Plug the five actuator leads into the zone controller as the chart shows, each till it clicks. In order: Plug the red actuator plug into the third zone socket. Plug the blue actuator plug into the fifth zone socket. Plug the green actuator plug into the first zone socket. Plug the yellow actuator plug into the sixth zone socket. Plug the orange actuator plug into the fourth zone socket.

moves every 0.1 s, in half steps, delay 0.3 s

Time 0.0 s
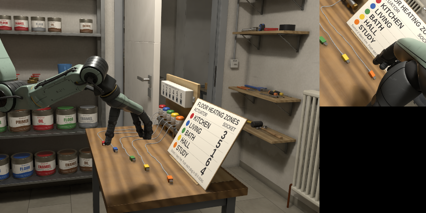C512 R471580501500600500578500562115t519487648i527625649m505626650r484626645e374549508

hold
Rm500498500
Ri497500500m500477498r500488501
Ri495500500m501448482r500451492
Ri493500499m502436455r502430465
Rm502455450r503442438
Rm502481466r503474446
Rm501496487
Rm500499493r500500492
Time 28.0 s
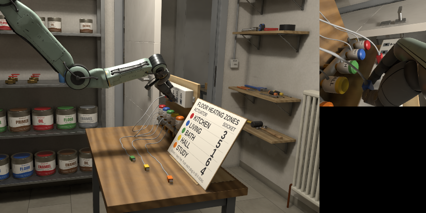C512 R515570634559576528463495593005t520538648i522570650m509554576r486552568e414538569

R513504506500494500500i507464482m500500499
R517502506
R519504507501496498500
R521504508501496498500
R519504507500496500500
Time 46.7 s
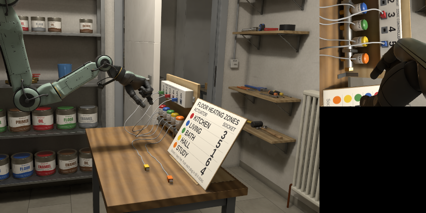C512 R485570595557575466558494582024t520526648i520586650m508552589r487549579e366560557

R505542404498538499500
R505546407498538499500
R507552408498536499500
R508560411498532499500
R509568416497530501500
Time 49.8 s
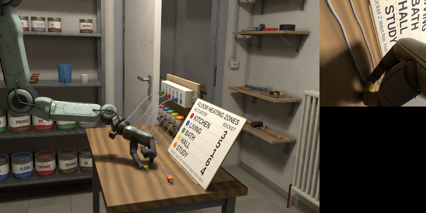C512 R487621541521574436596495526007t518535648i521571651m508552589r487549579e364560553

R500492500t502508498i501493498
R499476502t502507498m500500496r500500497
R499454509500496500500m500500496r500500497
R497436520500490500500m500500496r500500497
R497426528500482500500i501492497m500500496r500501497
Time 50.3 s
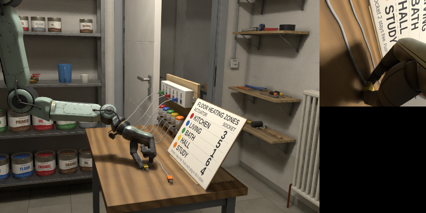C512 R487621541521574436596495526005t518537648i522568650m508553586r487549576e363560553

R495424539500474500500t501509498i502490497m500500496r500501497
R495428546500466500500t501511497i502489496r500501497
R494438548500462500500t501514496i502487495m500500497r500501497
R497446547500462500500t502515496i502486495m500501497
R498452546502462501500t503517495i503484494r500501498
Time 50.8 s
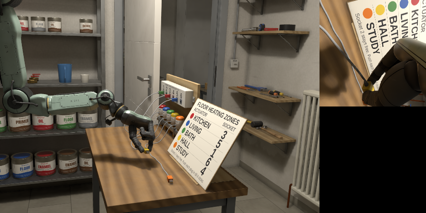C512 R487603547530574440592495539005t519536648i522569650m508553580r487549571e359561553

R498456546502462501500r500501499
R500458547500464500500
R500462547500464500500
R501464548502462501500
R502464546502462501500
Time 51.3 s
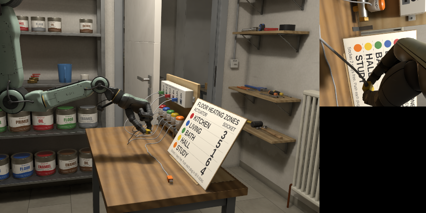C512 R487588561549574454573495569005t518537648i523568650m508554576r487551568e356561552

R504466547502462501500
R506468548502462501500
R507470549502462501500
R509470550502462501500
R511470551502462501500
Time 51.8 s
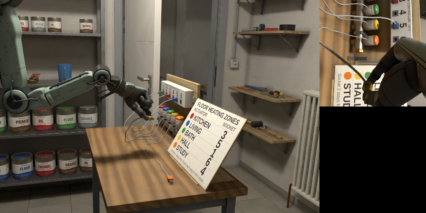C512 R487578575562574474544495590005t518537648i523568650m508554576r487551568e360560553

R512472554500462500500
R515472556499462502500
R519472561501462503500
R524474564502464501500
R531476564502466501500
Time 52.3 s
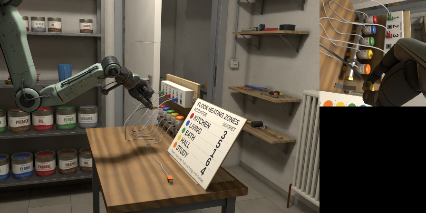C512 R490570591568574497510495599005t518537648i523568650m508554576r487551568e373559554

R536480564502468501500
R540486557502474501500
R542492547502486501500
R540496534500494500500
R534502521500498500500
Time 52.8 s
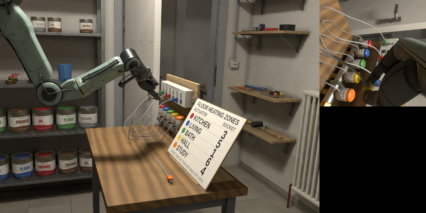C512 R497563609565574519477495597005t518537648i523568650m508554576r487551568e393552558

R523502512t504516495
R511500505
R502500501t504514496i501487495
Rt503509498i500492497r500501499
Rt503506499i500494498
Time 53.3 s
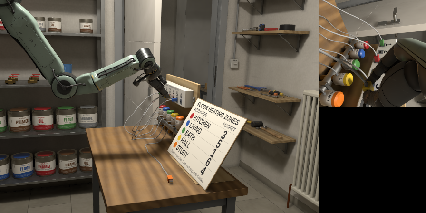C512 R507562618562574524470494595005t519537648i523568650m508554576r487551568e404546561

hold
Rt501507498
hold
hold
hold
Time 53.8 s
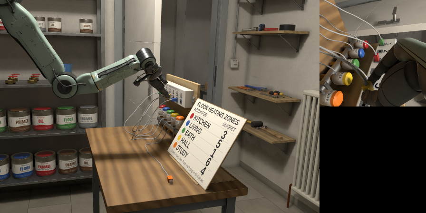C512 R507562618563574524470494595006t521536648i522569650m508554576r487552567e404546561

hold
hold
R510510504
R519520507497496501500
R524522507
R522520506498496499500t500508498i501492497r500500501
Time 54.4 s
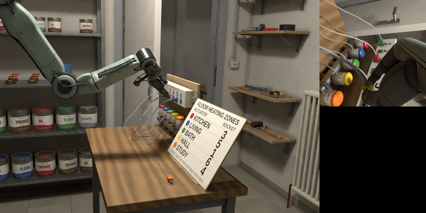C512 R507563618563574524470494595006t520536648i522569650m508554576r487552567e404546561

R520522505497496501500t500507499i501493498
R517518506497496501500
R516512505498498499500t500508498i501493498
R516504505t500507498i501493498
R516500505
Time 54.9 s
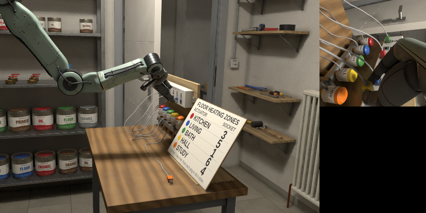C512 R513569620561575525466496594006t520536648i522569650m508554576r487552568e409543562

R514498504
R512500503500498500500
R511500502500496500500
R511500502500496500500t501508498
R512502503500494500500t501510498i502491497
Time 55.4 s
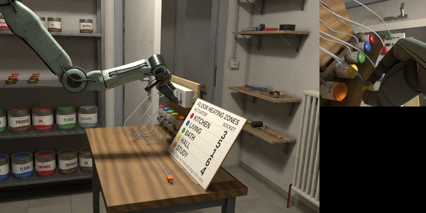C512 R517570621561575525465497594006t519537648i522569650m508554576r487552568e413540563

R510502504t501512497i502489496
Rt500514496i502488495
R503500502t500516495i501487495
Rt501518495i502485495
hold
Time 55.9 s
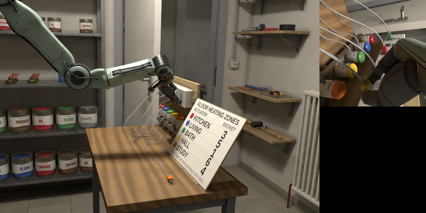C512 R519570621560575527462497592006t520536648i522568650m508554576r487552568e417537563

hold
hold
R491500499498504499500
R480498497498508499500
R475494494500506500500t501513496i502488495
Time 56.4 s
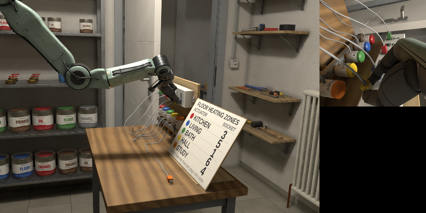C512 R519570621560575527462497592003t520538648i522567650m508554576r487552568e417537564

R473488491t501507498i501493498r500500499
R473482491t501506498i501495498
R472478492t501507498i501494498
R475474492t501509498i501491497
R478478494t502511497i502489496r500500501
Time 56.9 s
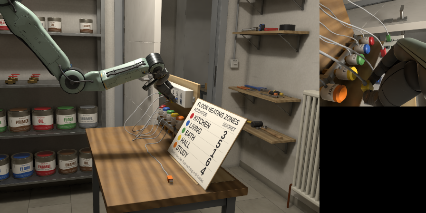C512 R514568620561575524465498594005t518537648i522568650m508554576r487552567e411542563

R488488497t502513497i502487496
Rt502511497i502489496
R500500500t502507498i501494498
hold
hold
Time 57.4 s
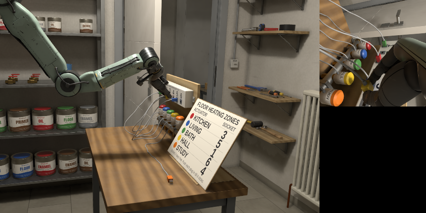C512 R508563618562575525465498594005t518537648i522569650m508554576r487552568e407544562

hold
hold
hold
hold
R510508504502504501500
R519516507504506505500
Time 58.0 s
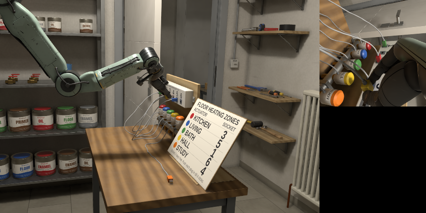C512 R508563618561575525465498594006t519537648i522569650m508554576r487552568e407544562

R522520506503506507500
R523520505503506507500t501508498i501492498
R520520505504506505500t501507498i501493498
R517516506504506505500
R517508506502506504500
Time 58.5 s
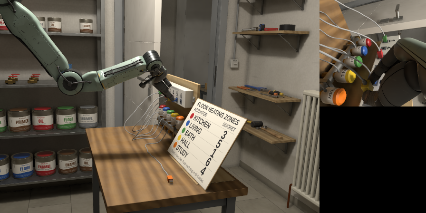C512 R512567619559577524469494595006t519537648i522569650m508554576r487552568e409543562

R516502505t501507499
R512500503
R508498502
hold
R500500500
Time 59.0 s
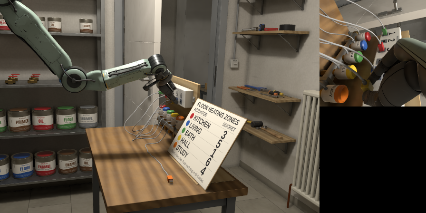C512 R517570621558578523474491596006t519536648i522569650m508554576r487552568e413540563

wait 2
R502500501
R503500502
R508500502
R511500502500498500500
R511500502500496500500
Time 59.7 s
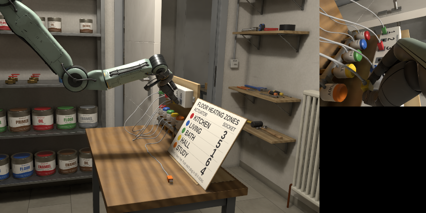C512 R518570621558578523474491596006t519537648i522569650m508554576r487552568e414539563

R511500502500494500500t501508498
Rt501510497i501491497
R506502501t500512497i501489497
Rt500513496i502488496
Rt500515496i502485495
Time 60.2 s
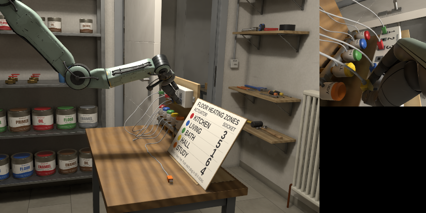C512 R520570622557578525471491595006t520537648i522569650m508554576r487552568e417537564

Rt501516495i503484494
hold
hold
R506500501500498500500t502520494i503480492r500499500
R510502504t503532487i505469484m500500501
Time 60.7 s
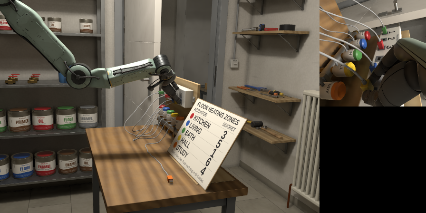C512 R520570622557578525470491595005t519537648i522569650m508554576r487552568e418537564

R513502506500496500500t504537484i506465481
R516504505t504538483i506464481
R518504504501496498500
R522504506501496498500m500500499
R524504507500496500500
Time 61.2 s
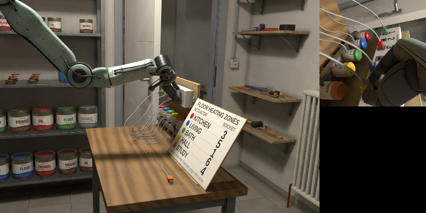C512 R521570622556579526469491595004t520538648i522568650m508554576r487551568e419535564

R524506507500496500500
hold
R524506507
hold
R519508507501502498500
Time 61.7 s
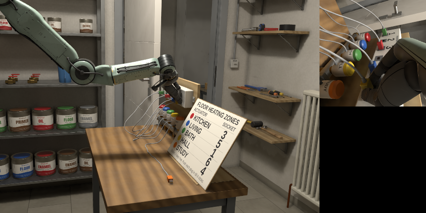C512 R522570622555579528465491593003t523539648i522569650m508554576r487551568e422532564

R513504506501508498500
R505502503501514498500
R499502502501512498500
R497500501501508498500
R498500499t505536484i508463480
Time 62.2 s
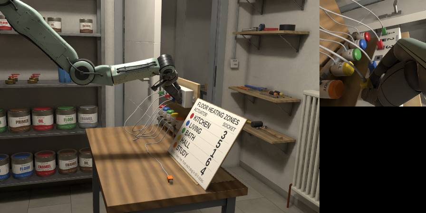C512 R522570622555579527467491594003t523539648i522569650m508554576r486551568e421533564

R498500499500502500500t505534486i507465482
Rt504527490i505471487m500501499r500501499
Rt503520494i504478492m500501498r500501498
Rt503517495i502482493m500501499
Rt504521493i502478491r499500500
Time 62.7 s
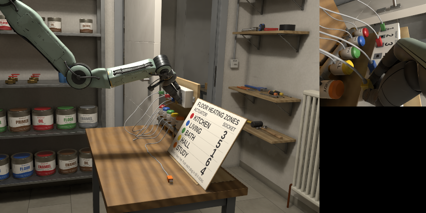C512 R522570622558578524474490596003t520539648i522569650m508554576r486551568e417537564

Rt504517495i502483493m500500501r500500501
R500498500t502508498i501492497
R503498499t501500500i501500500m500500499r501500500
Rt500499500i501500500m500500499r500500499
Ri501500500
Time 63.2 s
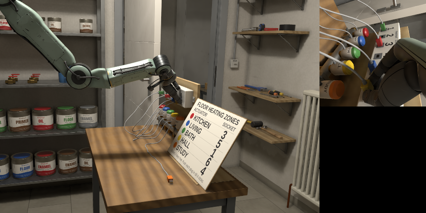C512 R522570622558578523474491596005t519538648i522569650m508555575r486552567e417537564

R502500501t500499500i500501500
Rt500499500i500501500m500500501r500500501
Rt500495500i499506500m500500502r500499502
Rt499493500i498509499m500499505r500497507
Rt499493500m500498509r500497509
Rt499498500m500498510
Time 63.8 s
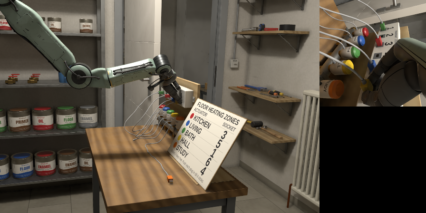C512 R522570622558578523474491596009t520535648i522572651m508555574r486552566e418537564

R493492496t500498500i498506500m500500504r500499510
R482482487t500496500i498510500m500500503r500499508
R471474466500502500500t500495500i499507500m499500503r500500504
R463470445500506500500t500497500i500502500r500500499
R464474424498514499500t500500501m500500503
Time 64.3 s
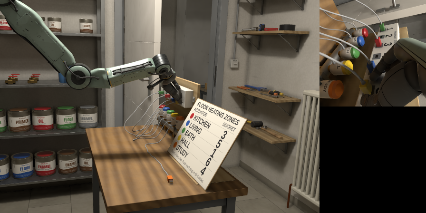C512 R521568621558578523474490596020t519529648i520582650m508553584r486548579e417537564

R468482410497526501500t500501500
R473492406499534502500m500500502
R479500408498536499500
R483506412498536499500
R487510417497538501500
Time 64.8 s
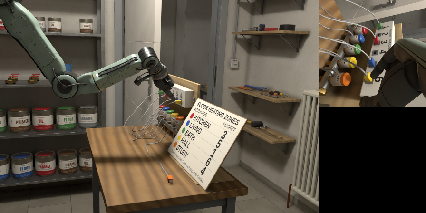C512 R512562602561578514488491599025t519526649i520587650m508552589r486548580e406545558

R490512421497538501500
R492514425497536498500
R493516428497536498500
R494518429496538500500
R495520431497538501500
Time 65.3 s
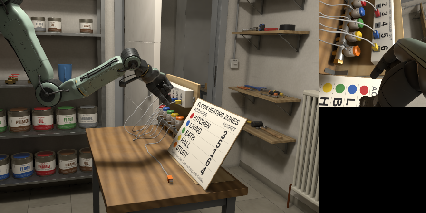C512 R508564578562578492523492597025t519526648i520586650m508552589r486548580e392553552

R497522432498538499500
R498526433497538498500
R500528434497538498500
R500530434497536498500
R500532434497536498500
